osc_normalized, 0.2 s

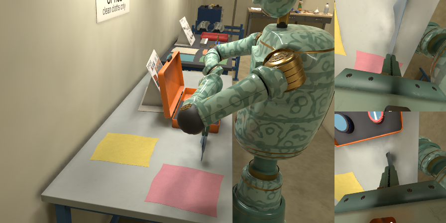R 268 -131 135, 0 1 -100, -100 -3 0, 2. L 265 51 135, 0 0 -100, -100 -2 0, 2. Base. Camera 225 1215 726, 16 -90 -40, -98 -19 5

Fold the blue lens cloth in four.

[0.074, 0.001, -0.054, 0.000, 0.000, 0.000, 0.91, 0.081, -0.002, -0.053, 0.000, 0.000, 0.000, 1.00, 0.000, 0.000, 0.000]
